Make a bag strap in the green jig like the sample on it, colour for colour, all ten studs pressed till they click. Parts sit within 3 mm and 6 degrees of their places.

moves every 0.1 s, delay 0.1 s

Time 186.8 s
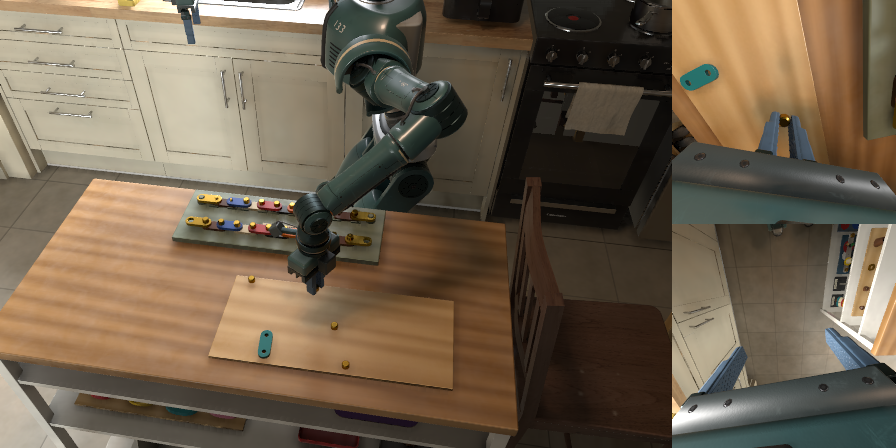C545 R404698642499600500504500400110e459653694 L489745449498600500564501577014e550652474

L467500547
L466500547
L467501547
L467501547
L467500546
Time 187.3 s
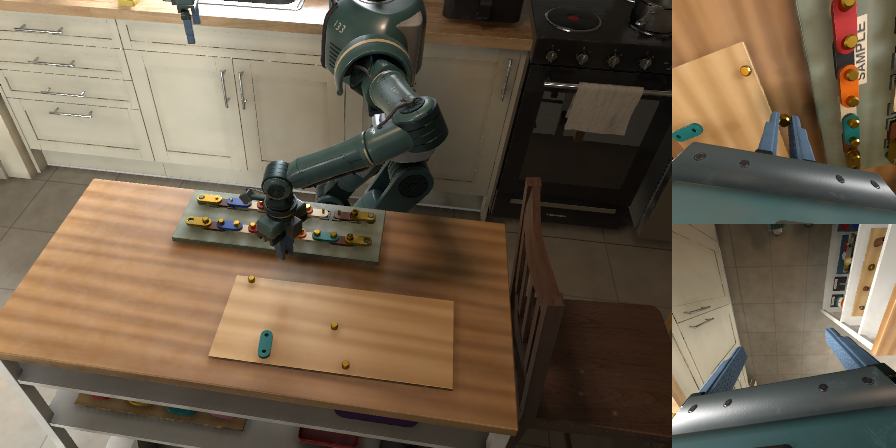C545 R404698642499600500504500400110e459653694 L472745474498600500564501577014e542657470

L468501546
L468501547
L467500547
L466500547
L467501546
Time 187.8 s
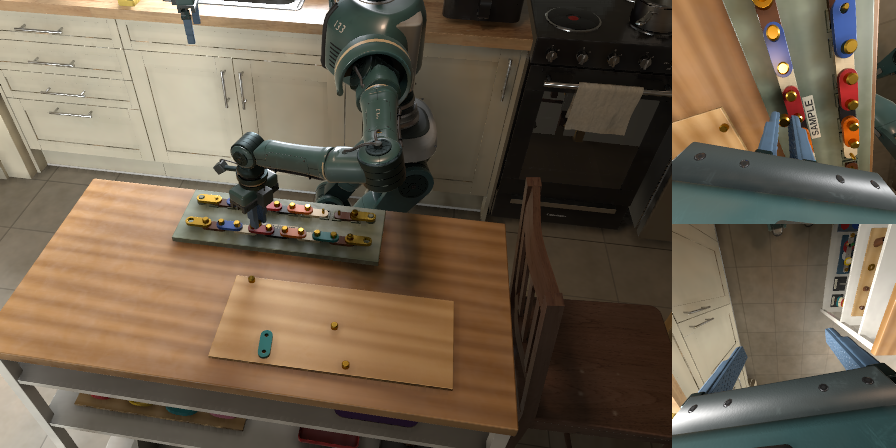C545 R404698642499600500504500400110e459653694 L453745501498600500564501577014e520683466

L468501547e450544514
L468501547e449536519
L471502542e455529521
L477504534
L486508521
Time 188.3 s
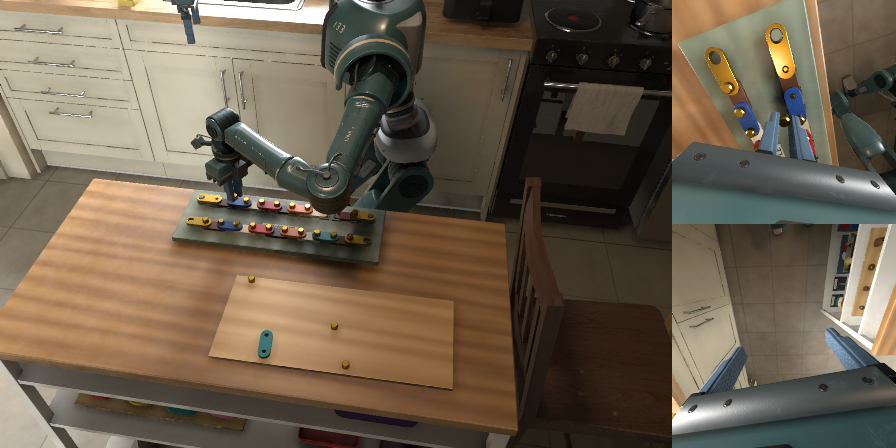C545 R404698642499600500504500400110e459653694 L439745522499600500564501577014e500699474

L494511509
hold
L500503500
hold
hold
hold
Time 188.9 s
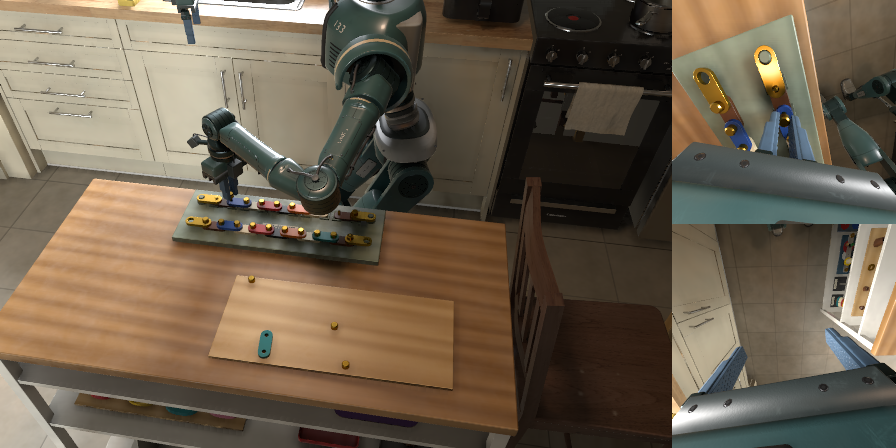C545 R404698642499600500504500400110e459653694 L436748526498600500564501577014e494703477

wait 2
L501503500
L501506500
L500506500
L499505500
L500504500
L500503500
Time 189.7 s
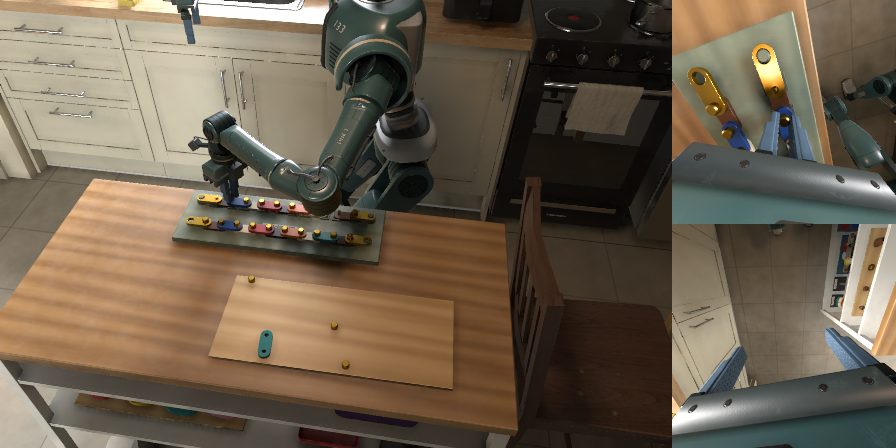C545 R404698642499600500504500400110e459653694 L436751526498600500564501577014e495704478

hold
hold
L500501500500500500510
L500501500500500500508
hold
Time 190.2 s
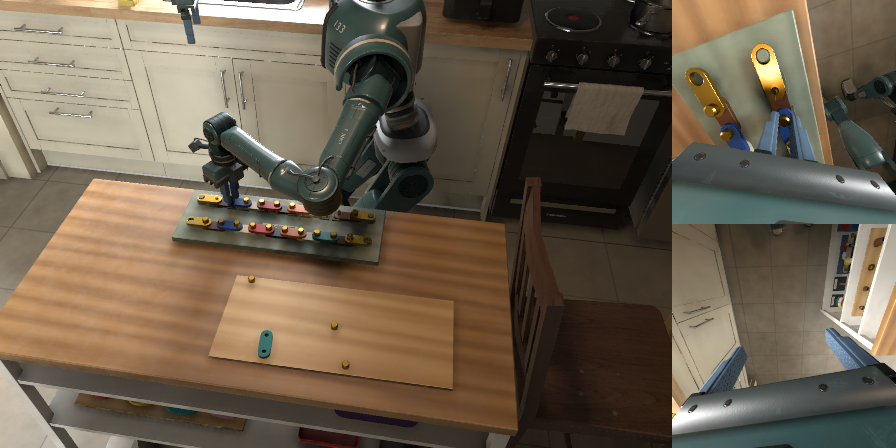C545 R404698642499600500504500400110e459653694 L436752526498600500564501577021e495704478

hold
L500499501
L500493501
L499488500
L499490499
hold
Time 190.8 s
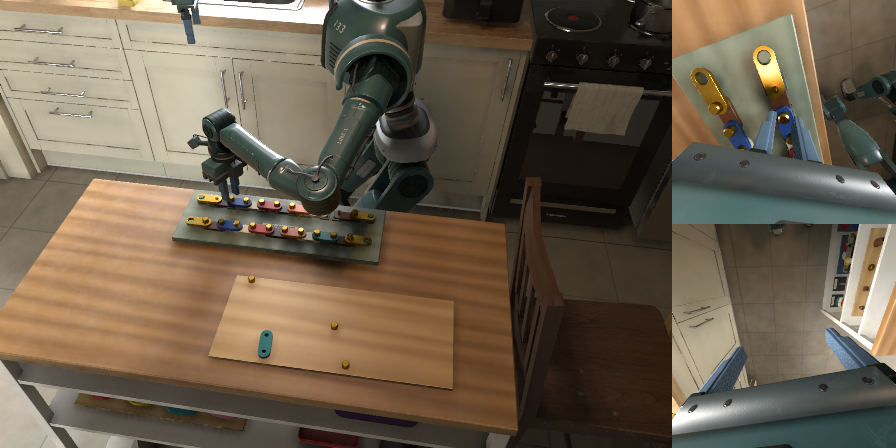C545 R404698642499600500504500400110e459653694 L436749526498600500564501577022e494704478

hold
L500500500500500500477
hold
hold
hold
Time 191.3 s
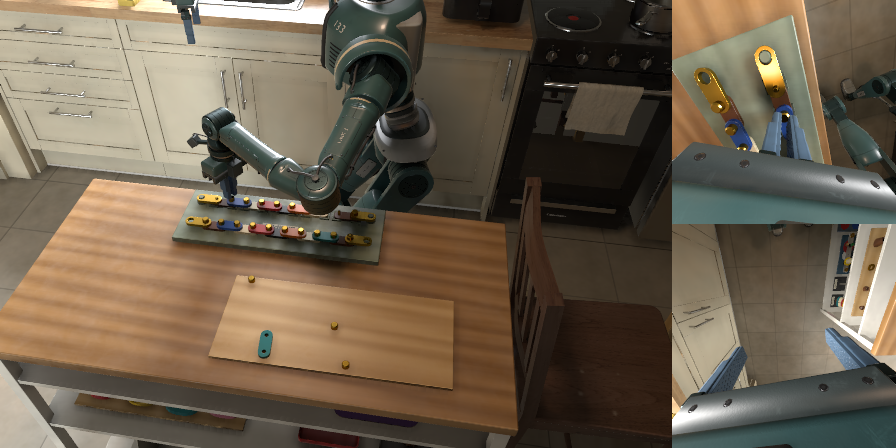C545 R404698642499600500504500400110e459653694 L436748526498600500564501577000e494703477

L500501500
L500504500
L500508500
L500510500
L500512500
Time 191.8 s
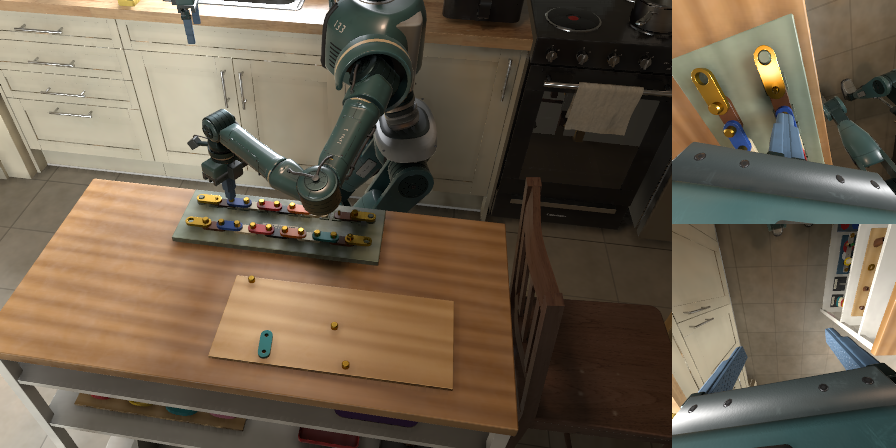C545 R404698642499600500504500400110e459653694 L436749526498600500564501577000e495704478

L500515500
L501517500
L501518500
hold
hold
L501509500
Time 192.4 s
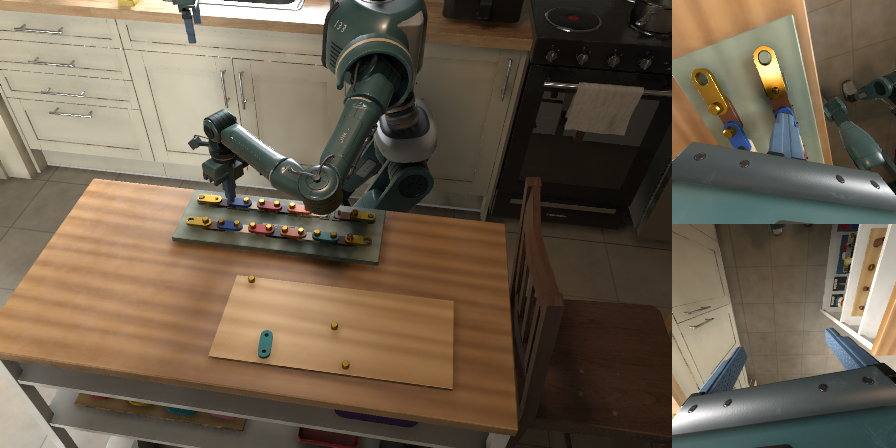C545 R405698643499600500504500400110e459653694 L436750526497600500564502577000e495704478

L501500500500500498524
L501494499
L502488496500501500500
L510488484
L519493469500502500500
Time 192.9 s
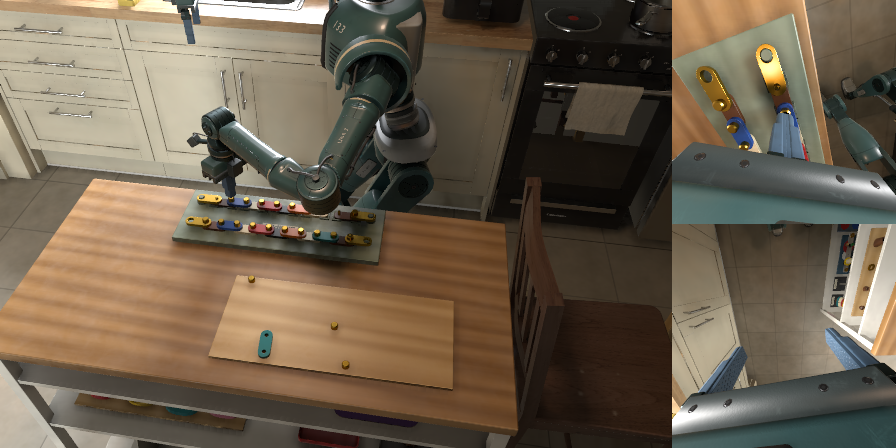C545 R404698642499600500504500400110e459653694 L438746523498600500565501576007e496701476

L525497458500502500500
L528498453500502500500
L529499452500502500500
L529500452500502500500
L529500452500502500500
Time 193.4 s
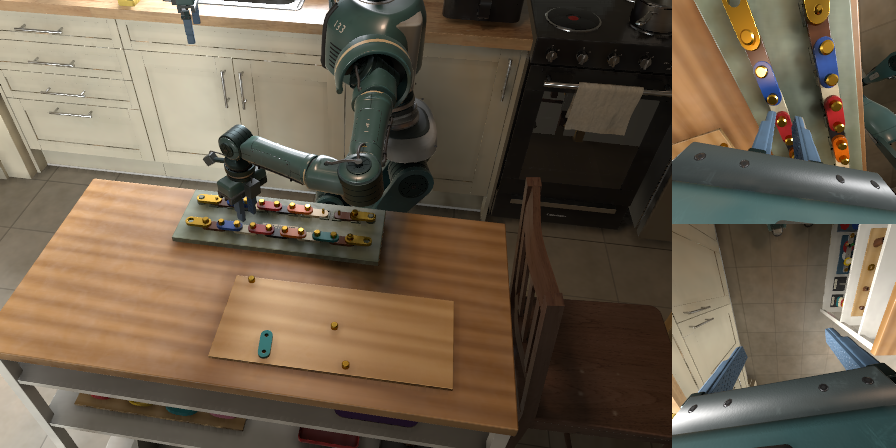C545 R404698642499600500504500400110e459653694 L452746499498600500568501574024e520683466

L529500452
L529499452500501500500
L529499452500502500500
L528500452500502500500
L528500452500502500500e521478508
